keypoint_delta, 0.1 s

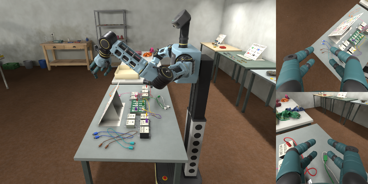R 188 720 1720, 49 44 75, 84 0 -55, 29, tips 19 -23 130, 19 22 130, -19 22 130, -19 -21 130. L -220 294 884, -37 83 41, 74 0 67, 40, tips 19 28 131, 19 -28 131, -19 -28 131, -19 28 131. Base. Camera 888, -1 43 90, 100 2 0

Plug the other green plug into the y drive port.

R515577508518479501508479502t500499501i500502501m500502501r500497501 L499500500500501500500501500i500500500m500500500r500500500 B500500500
